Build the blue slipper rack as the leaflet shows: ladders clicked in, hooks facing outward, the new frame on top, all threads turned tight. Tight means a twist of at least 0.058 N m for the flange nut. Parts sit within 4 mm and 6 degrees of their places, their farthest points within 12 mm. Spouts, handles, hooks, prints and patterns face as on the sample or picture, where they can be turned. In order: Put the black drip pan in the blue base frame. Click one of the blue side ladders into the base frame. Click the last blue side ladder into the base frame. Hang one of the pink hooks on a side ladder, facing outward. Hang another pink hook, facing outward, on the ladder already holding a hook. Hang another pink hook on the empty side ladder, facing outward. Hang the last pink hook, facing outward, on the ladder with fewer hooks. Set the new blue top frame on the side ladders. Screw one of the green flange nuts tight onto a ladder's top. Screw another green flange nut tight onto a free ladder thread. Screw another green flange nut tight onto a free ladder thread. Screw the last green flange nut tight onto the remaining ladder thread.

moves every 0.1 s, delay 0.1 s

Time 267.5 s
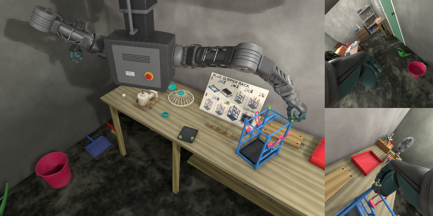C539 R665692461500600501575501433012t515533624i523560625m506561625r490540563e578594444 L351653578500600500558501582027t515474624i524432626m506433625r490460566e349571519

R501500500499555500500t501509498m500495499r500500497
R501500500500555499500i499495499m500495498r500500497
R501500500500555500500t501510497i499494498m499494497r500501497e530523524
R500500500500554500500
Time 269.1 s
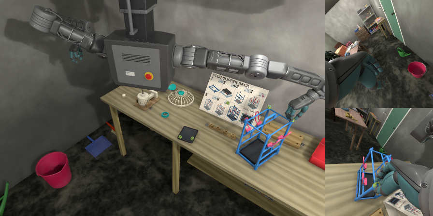C539 R666692461500600500400500493011t515534624i524560625m506560625r490543556e607625481 L351653579500600500558501582027t515474624i524432626m506433625r490460566e349571519

hold
R500500500500497500500t501504499i499498499m500498499
R500500500500492500500t500501500i500499500m500500499
R499500500500481500500t500498500i500502500m500502500
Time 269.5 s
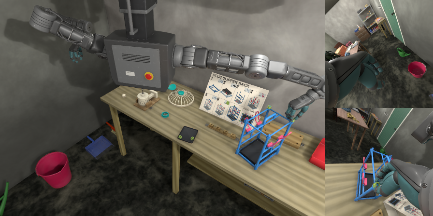C539 R666692461500600500401500488013t515533624i524560625m506560625r490543556e606623479 L351653578500600500558501582027t515474624i524432626m506433625r490460566e349571519

R499500500500468500500t500496500i500504500m500504500e489481472 Le500499500
R500499501500456500500t500493500i500509500m500508500r500499502
R501500501500449500500i500507500r500499505
R500499500500446500500r500499505e481477469
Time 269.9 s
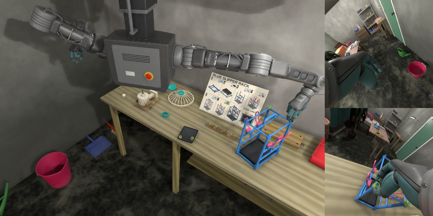C539 R666691461500600500426500433026t515526624i524567625m506567625r490542558e601613466 L351653578500600500558501582027t515474624i524432626m506433625r490460566e349571519

R499500501500446501500r500499505
R499501501500446501500r500499505
R499501501500445501500r500499504e473477473
R499500501500446500500r500499503
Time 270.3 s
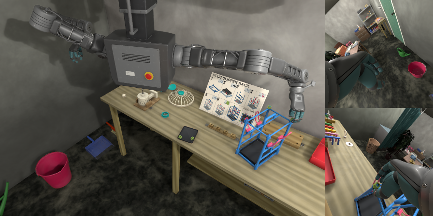C539 R666691461500600500499500400029t515525624i524568625m506569625r490541565e591603454 L351654579500600500558501582027t515474624i524432626m506433625r490460566e349571519

R498501501501446500500e469479475
R499500501501446501500
R499500500500446501500e468485479
R499501500500445500500
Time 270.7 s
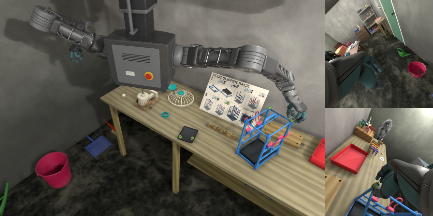C539 R666691461500600499572500431029t515525624i524568625m506569625r490540566e578595444 L351654578500600500558500582027t515474624i524432626m506433625r490460566e349570519

R499501500501447500500e474490486
R499500499501457500500
R500500499501469500500
R501500499501484500500
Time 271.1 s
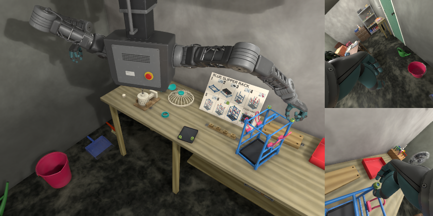C539 R665691461500600500599500489029t515525624i524568625m506569625r490540566e572590441 L351653578500600500558501582027t515474624i524432626m506433625r490460566e349570519

hold
hold
R500501500500500500500
Rt500506500i500495500m501494500
Rt500502500i500499500m501500500
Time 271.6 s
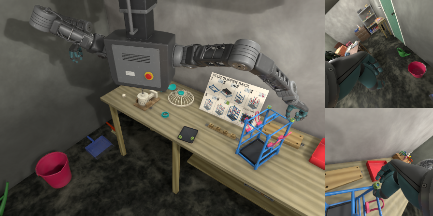C539 R665691461500600500600500494029t515525624i524568625m506569625r490540566e572589441 L351653578500600500558501582027t515474624i524432626m506433625r490460566e349570519

R500500500500501500500t501506499i500498500m500498499r500500499
R500500500500502500500t500504500i500496500m500495500r499500500
R500500500500503500500i500496500m500496500r500500501
R500500500500504500500i500496500m500496500r500500501
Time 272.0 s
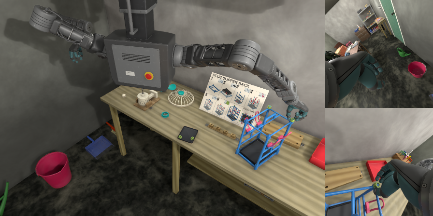C539 R665691461500600500600500492018t515531624i524564625m506563625r490540566e572590441 L351653578500600500558501582027t515474624i524432626m506433625r490460566e349570519

R501500500500506500500t500503500i500496500m500496500e498506496
R500500500500512500500t500501500i499500500m500499500r500500499
R500500500500521500500t500505498i499499499m500498499r500500498
R500501500500535500500t501509497i499498499m499496498r500500497
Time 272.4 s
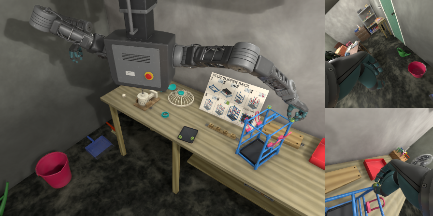C539 R665691461500600500597500477014t515533624i523561625m507562626r490540566e572592440 L351653578500600500558501582027t515474624i524432626m506433625r490460566e349570519

R501500500500548500500t501507498r500500497
R501500501500553500500i500497499r500500497e528514515
R501500500499554500500t500507498m500495498r500500497
R501500500499555500500r500500497e532519522
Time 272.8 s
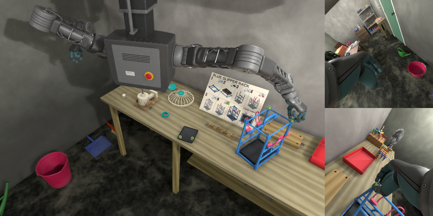C539 R666692461500600501560501420011t516535623i523560624m506561625r490540562e582598446 L351654578500600500558501582027t515474624i524432626m506433625r490460566e349570519

R501500500499555500500t500508498i500497499r500500497
R500499500500554500500r500501497
R500499500500554500500m500494498r500501497e527525525
R500500499499554500500
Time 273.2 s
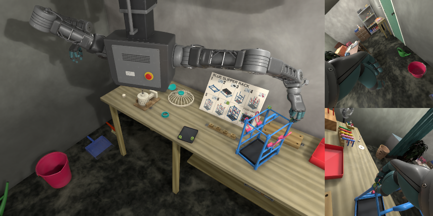C539 R666692461500600501482501402010t515535624i524559624m506561625r490541558e595607457 L351653579500600500558501582027t515474624i524432626m506433625r490460566e349571519

R500500500499554500500t500508498i499497500r500501498
R500500499500554500500
R501500499500552500500
R501499499499542500500t501510497i499496499m500493498r500501500
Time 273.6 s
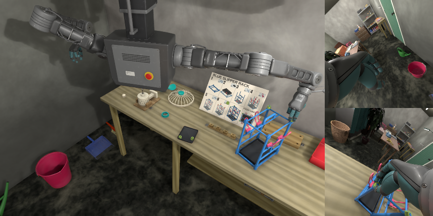C539 R666692461500600501416500446010t515535624i523559625m506561625r490542556e603617471 L351653578500600500558500582027t515474624i524432626m506433625r490460566e349571519

R500499499499532499500
R500500498500527499500
R501499499500518500500
hold
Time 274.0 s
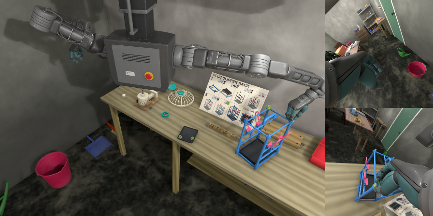C539 R666692460500600500400500491010t515535624i523558625m507561626r490543556e607625481 L351654578500600500558501582027t515474624i524432626m506433625r490460566e349571519

hold
R500499499500500499500
hold
hold
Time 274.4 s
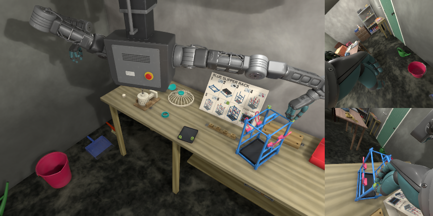C539 R666692461500600500400500494010t515535624i523558625m507561626r490543556e607624480 L351653579500600500558501582027t515474624i524432626m506433625r490460566e349571519

hold
R500500500500497501500t501509497i500497499
R500500499500493501500t500504499i500499500m500497499
R500500500500482500500t500499500i500501500m500501500
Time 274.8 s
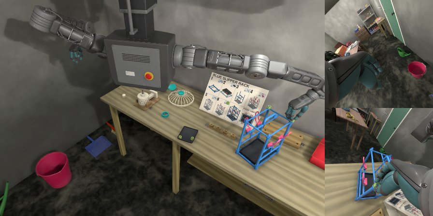C539 R666692461500600500400500490010t516535624i523558625m507561626r490543556e607624480 L351653578500600500558501582027t515474624i524432626m506433625r490460566e349571519

R500500500501471500500t499497500i500503500m500503500
R500500501501460500500t500496500i500505500m500505500e487482469
R500500502500451500500t499492500i500508500m500508499r500499503
R500500502500446500500t499491500i500507500m500506499r500499505
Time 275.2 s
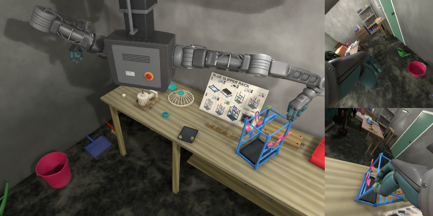C539 R666692461500600501417500445018t515531624i523562625m507565626r490543556e601615467 L351653579500600500558500582027t515474624i524432626m506433625r490460566e349570519

R499500501500445500500t500495500r500499505e478477469
R499500501500446501500m499500500r500499505
R499501501500446501500r500499505e474478473
R499501502500446500500i500501500r500499504
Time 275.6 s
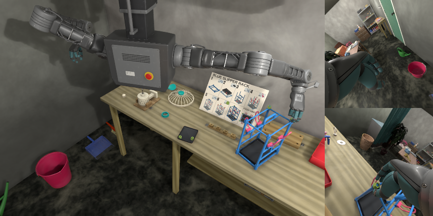C539 R666691461500600500484500401029t515524624i523568625m506569625r490541563e592605454 L351653578500600500558501582027t515474624i524432626m506433625r490460566e349571519

R498501501500446500500e469479474
R498500501500446501500
R499501501501445501500e466485477
R499501500501445500500
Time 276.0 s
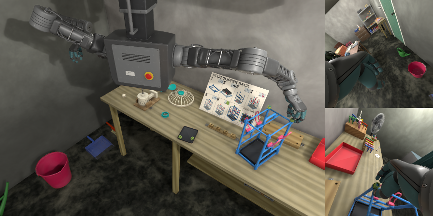C539 R666691462500600499562500421029t515524624i523569625m506569625r490540566e579597443 L351653578500600500558501582027t515474624i524432626m506433625r490460566e349570519

R499501499501447500500e472490485
R499500500501455500500
R500500499501466500500
R501500498500481500500e498494501
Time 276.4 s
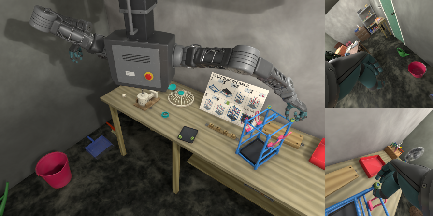C539 R665691462500600500598500482029t515524624i523569625m506569625r490540566e571591440 L351653578500600500558501582027t515474624i524432626m506433625r490460566e349571519

hold
R500500500501499500500
R500500500
hold
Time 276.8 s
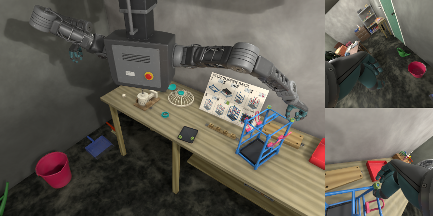C539 R665691461500600500600500494029t515524624i523569625m506569625r490540566e571591439 L351653578500600500558501582027t515474624i524432626m506433625r490460566e349571519

hold
hold
R500501501
hold
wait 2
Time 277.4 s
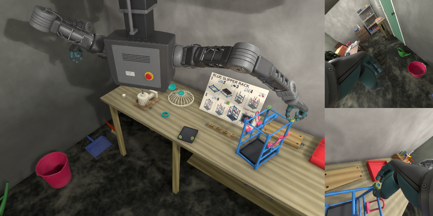C539 R665692462500600500600500493029t515524624i523569625m506569625r490540566e571591439 L351653578500600500558501582027t515474624i524432626m506433625r490460566e349571519

R500500500500501500500t500509500i500492500m500491500
R500501500t500503500i500499500m500499500
R500501500500502500500t500507499i500497500m500497499r500500498
R500500499500502500500t500504500i500496500m500499500r500500501
R500500500500503500500t500503500i500496500m501500500r500500501
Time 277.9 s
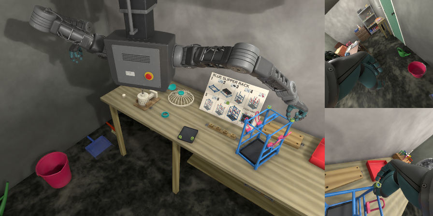C539 R665692461500600500600500491019t515531624i523565625m506565625r490540565e571592439 L351653578500600500558501582027t515474624i524432626m506433625r490460566e349571519

R500500500500506500500t500502500i500496500
R500500500500512500500t500499500i500499500m500499500
R500500500500521500500t500504499i500498499m500496499r500500499
R500500500500536500500t501508498i499497499m499494499r500500497e511512502
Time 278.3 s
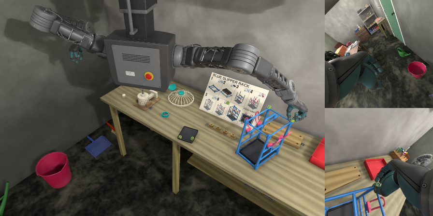C539 R665692461500600500597500477015t515533624i524561625m506565625r490540566e572593439 L351653578500600500558501582027t515474624i524432626m506433625r490460566e349571519

R501500500500548500500t500504499i500499500m500497499
R501500501499553499500t500504499i500498500m500497499r500500497
R501500500499554500500t500505498i500497499m500496498r500500497e533514521
R501500500500555500500t500506498
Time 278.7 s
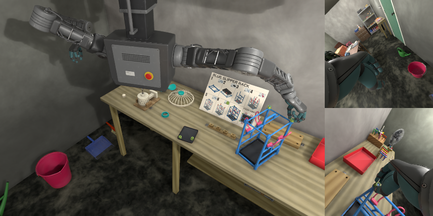C539 R666692461501600500559500420013t515534624i524560625m506564625r490541563e582599445 L351653578500600500558501582027t515474624i524432626m506433625r490460566e349570519

R500500500500555500500t501508498i499497499m500495498r500500497e532522524
R500500500499554500500
R500499501499554500500i499496499m500494498r500501497
R500499500500554500500t500508497r500501497e526523528
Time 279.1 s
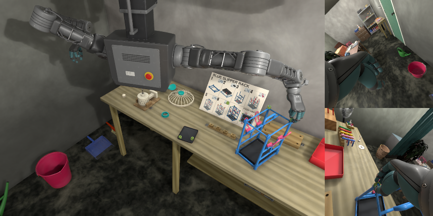C539 R666692461501600500482500402012t516535624i524560625m507563625r490541559e595608457 L351653578500600500558501582027t515474624i524432626m506433625r490460566e349571519

R501500499500554500500
R500500499500554500500t500509497r500501498
R500499499499552500500
R500499498499542500500
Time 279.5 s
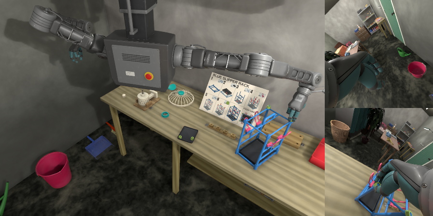C539 R666692462500600500416500446011t516535623i523559625m507563625r490542556e603618471 L351653579500600500558500582027t515474624i524432626m506433625r490460566e349571519

R501499499500532500500
R501499498500527500500
R501498499500518499500
hold
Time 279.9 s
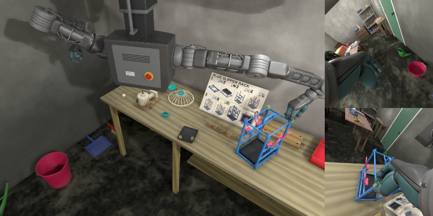C539 R666692461500600500400499491011t516535623i523559625m507563625r490542556e607624481 L351653579500600500558501582027t515474624i524432626m506433625r490460566e349571519

R501499499
R501499500
hold
hold
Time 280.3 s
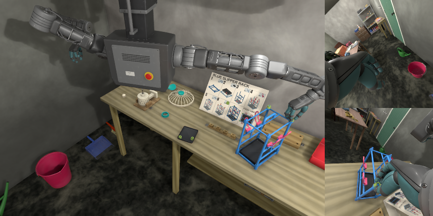C539 R666692461500600500400500493011t516535623i523559625m507563625r490542556e607624481 L351653579500600500558501582027t515474624i524432626m506433625r490460566e349571519

hold
R501498499
hold
hold
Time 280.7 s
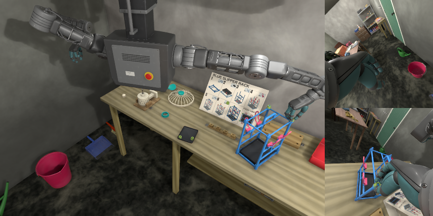C539 R666692461500600500400500493011t516535623i523559625m507563625r490542556e607625481 L351653578500600500558501582027t515474624i524432626m506433625r490460566e349571519

hold
hold
R500500500500497500500t500505499i500498500m500496499
R499500500500493500500t500501500i500499500m500499500
R499500500500482501500t500499500i500502500m500502500
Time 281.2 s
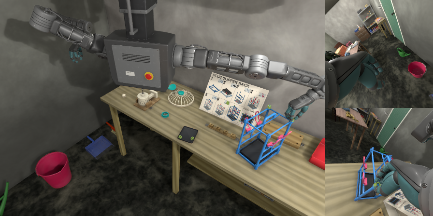C539 R666692461500600500400500490012t516534624i524559625m507563625r490542556e606623478 L351653579500600500558501582027t515474624i524432626m506433625r490460566e349571519

R500500500500470501500t500497500i500504500m500504500
R500500501500458500500t500494500i500508500m500507500r500499502e486482468
R500500501500450500500t499493500i500507500m500504500r500499505
R500500502500446500500i500505500r500499505e479481466
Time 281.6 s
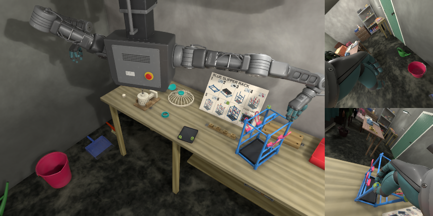C539 R666692461500600500418500443022t516530624i524565625m507568625r490542557e601615466 L351653579500600500558501582027t515474624i524432626m506433625r490460566e349571519

R499500502500445500500t500497500r500499506
R499500502500445500500r500499505
R499501501500446501500r500499504e474478473
R499501502500446501500
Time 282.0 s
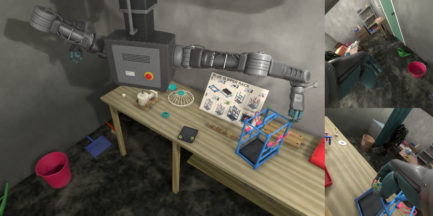C539 R666691461501600500486500401028t515526624i524568625m507569625r490540564e591606453 L351653578500600500558501582027t515474624i524432626m506433625r490460566e349570519

R498501501500446501500r500500501e469481474
R498500501501446501500
R499501501501446500500e466486477
R499501500501445500500
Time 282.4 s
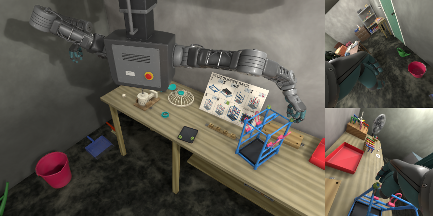C539 R665692462500600500563500422028t515526624i524568625m507569625r490540566e578598442 L351653578500600500558501582027t515474624i524432626m506433625r490460566e349570519

R499501500501447500500e472490485
R499500499501456500500
R500500499501467500500e492491499
R501499498500482500500
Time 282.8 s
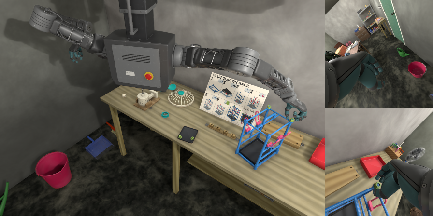C539 R665692462500600500599500483028t515526624i524568625m507569625r490540566e570593438 L351653578500600500558501582027t515474624i524432626m506433625r490460566e349571519

R501500499
hold
hold
hold
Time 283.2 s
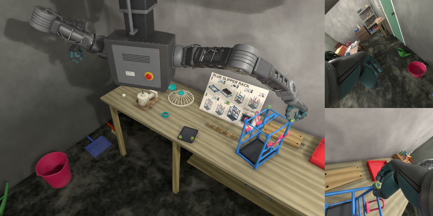C539 R665692462500600500600500493028t515526624i524568625m507569625r490540566e570593439 L351653578500600500558501582027t515474624i524432626m506433625r490460566e349571519

hold
hold
R500501501
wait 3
Rt500509500i500490500m500489500
R500500500500501500500t500502500i500499500m500498500
